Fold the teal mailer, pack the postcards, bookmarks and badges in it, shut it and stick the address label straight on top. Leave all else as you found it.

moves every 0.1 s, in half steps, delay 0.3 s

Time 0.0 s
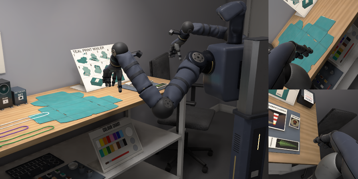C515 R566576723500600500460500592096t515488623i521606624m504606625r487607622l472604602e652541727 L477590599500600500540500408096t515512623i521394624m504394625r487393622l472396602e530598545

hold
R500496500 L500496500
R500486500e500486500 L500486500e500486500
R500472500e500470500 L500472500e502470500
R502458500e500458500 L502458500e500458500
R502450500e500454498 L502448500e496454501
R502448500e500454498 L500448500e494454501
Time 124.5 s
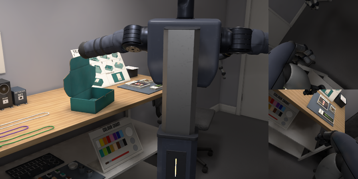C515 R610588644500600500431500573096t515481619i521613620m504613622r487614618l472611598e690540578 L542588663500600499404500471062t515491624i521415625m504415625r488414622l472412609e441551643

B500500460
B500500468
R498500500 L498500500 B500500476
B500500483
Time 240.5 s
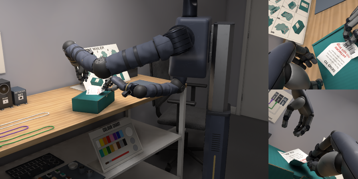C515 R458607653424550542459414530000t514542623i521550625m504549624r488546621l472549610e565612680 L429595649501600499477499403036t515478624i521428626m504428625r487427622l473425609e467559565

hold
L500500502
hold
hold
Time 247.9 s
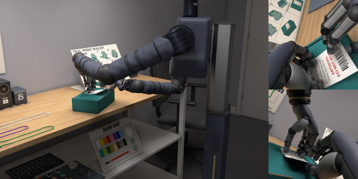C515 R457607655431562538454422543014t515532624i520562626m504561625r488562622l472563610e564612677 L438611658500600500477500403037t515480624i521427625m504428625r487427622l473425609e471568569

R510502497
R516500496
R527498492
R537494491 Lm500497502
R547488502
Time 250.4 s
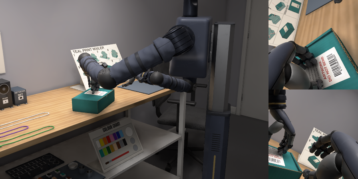C515 R482598658431562538454422543040t515519624i521574626m504574625r488575622l473577609e582612683 L444611656495600502477500403037t515479624i521428625m504427625r487427622l473425609e472571562

L523488491
L537494489
L529512490m500499500
L510524497
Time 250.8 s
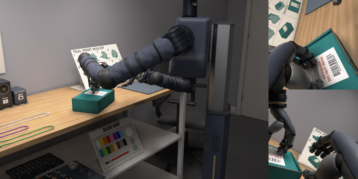C515 R481598658431562538454422543040t515519624i521574626m504574625r488575622l473577609e582612683 L445611655496600501477500403036t515479624i521427625m504428626r487427622l473425609e472571561

L498522500
L496518501
hold
L498516498
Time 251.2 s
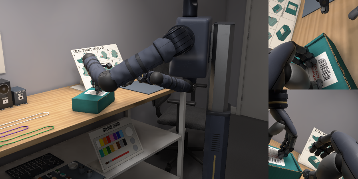C515 R482598658431562538454422543040t515519624i521574626m504574625r488575622l473577609e582612683 L450611654496600501477500403036t515479624i521428625m504428625r487427622l473425609e473572558

L500502498
L507488495
L523486491
L535492487e501500476
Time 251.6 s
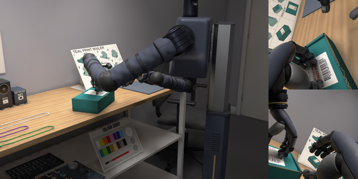C515 R482598658431562538454422543040t515519624i521574626m504574625r488575622l473577609e582612683 L450611654496600501477500403036t515479624i521428625m504428625r487427622l473425609e473572558

L527514490
L510526497
L500524502
L498518500
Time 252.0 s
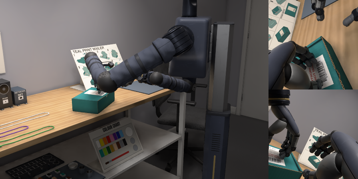C515 R481598658431562538454422543040t515519624i521574626m504574625r488575622l473577609e582612683 L454610652496600501477500403036t515478624i521427625m504427625r487427622l473425609e473572555

hold
L498514500
L500494498
L496470497
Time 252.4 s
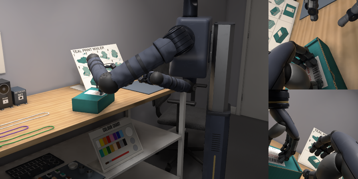C515 R482598658431562538454422543040t515519624i521574626m504574625r488575622l473577609e582612683 L455611652496600501477500403036t515479624i521428625m504428625r487427622l473425609e474573555

L478446485500500498500
L460438471499500494500
L449440462499500494500
L444446459497500494500
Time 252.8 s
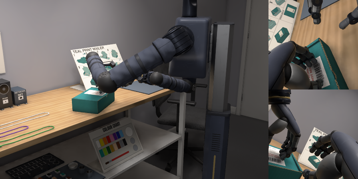C515 R481598658431562538454422543040t515519624i521574626m504574625r488575622l473577609e582612683 L455608651496600500477500403036t515479624i521427625m504427625r487427622l473425609e473572554

L441456453
L439466450
L439472448
L441474449
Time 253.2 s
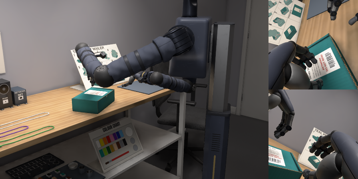C515 R481598658431562538454422543040t515519624i521574626m504574625r488575622l473577609e582612683 L444595643500600499477499403036t515478624i521427625m504427625r487427622l473425609e469565552

L462484469
L486494488500500500500
L500500500
hold
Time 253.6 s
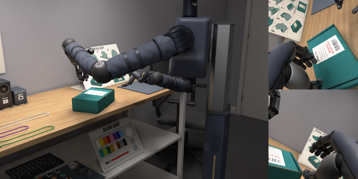C515 R482598658431562538454422543040t515519624i521574626m504574625r488575622l473577609e582612683 L431589632500600499477499403036t515478624i521427625m504427625r487427622l473425609e468560549

hold
hold
R502500498
R504498497
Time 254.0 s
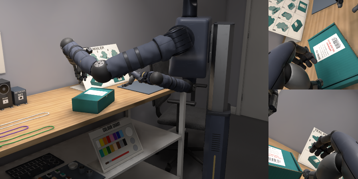C515 R482598658431562538454422543040t515519624i521574626m504574625r488575622l473577609e582612683 L431589632500600499477500403036t515478624i521427625m504427625r487427622l473425609e468560549

hold
hold
hold
hold
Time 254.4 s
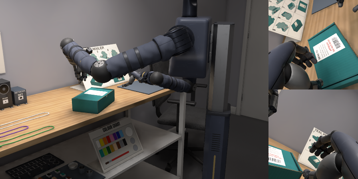C515 R482598657431562538454422543040t515519624i521574626m504574625r488575622l473577609e583612683 L431589632500600499477499403036t515478624i521427625m504427625r487427622l473425609e468560549

hold
hold
hold
hold
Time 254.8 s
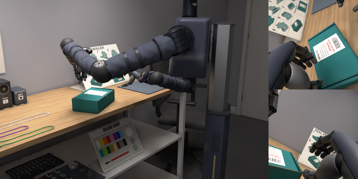C515 R482598657431562538454422543040t515519624i521574626m504574625r488575622l473577609e583612683 L431589632500600499477499403036t515478624i521427625m504427625r487427622l473425609e468560549

hold
hold
hold
hold
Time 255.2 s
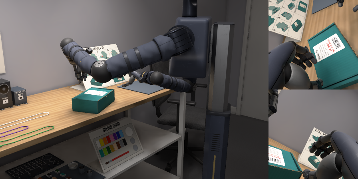C515 R482598657431562538454422543040t515519624i521574626m504574625r488575622l473577609e583612683 L431589632500600499477499403036t515478624i521427625m504427625r487427622l473425609e468560549

done
